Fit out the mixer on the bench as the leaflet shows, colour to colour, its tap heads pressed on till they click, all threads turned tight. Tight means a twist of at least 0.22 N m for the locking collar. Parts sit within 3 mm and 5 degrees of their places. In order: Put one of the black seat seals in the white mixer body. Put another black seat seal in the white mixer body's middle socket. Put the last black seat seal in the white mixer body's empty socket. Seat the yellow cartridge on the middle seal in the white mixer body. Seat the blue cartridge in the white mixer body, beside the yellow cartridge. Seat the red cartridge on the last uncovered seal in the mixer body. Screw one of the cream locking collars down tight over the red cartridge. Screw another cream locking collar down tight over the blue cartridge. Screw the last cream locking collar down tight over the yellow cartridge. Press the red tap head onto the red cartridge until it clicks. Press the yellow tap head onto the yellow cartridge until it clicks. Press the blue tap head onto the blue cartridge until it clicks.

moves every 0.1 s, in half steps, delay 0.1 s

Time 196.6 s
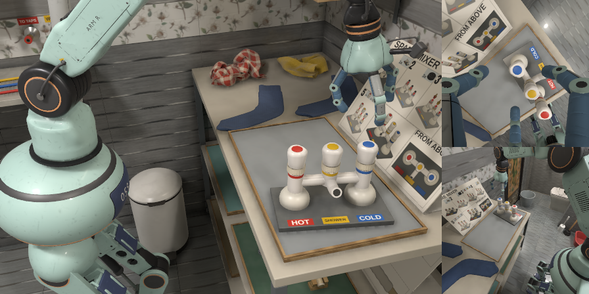C533 R567594427525597496415519451090t500447647i546526647m454526646e468518444

R483466501494500463500
R481472502494500463500
R484484503494500463500
R486492502495500467500
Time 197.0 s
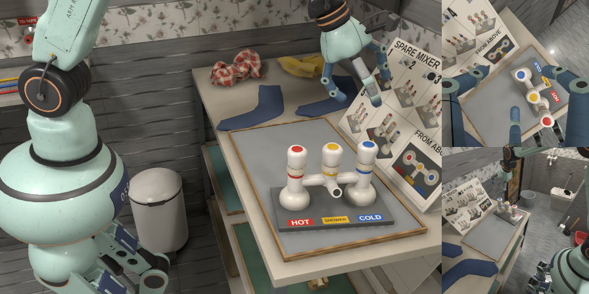C533 R564586427551586492424540449090t500447647i546526647m454526646e451505446

R491498500498500481500
hold
hold
R503500501500500500500
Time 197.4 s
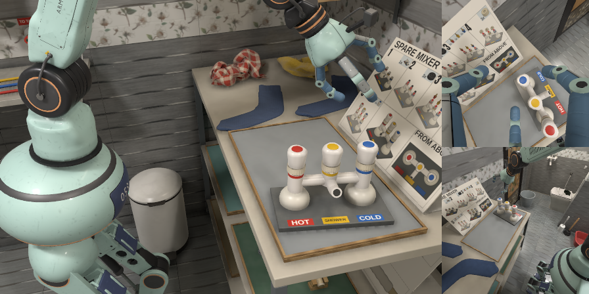C533 R562585427564577490431550448090t500447647i546526647m454526646e444502447

R500500500
hold
R500500500
hold
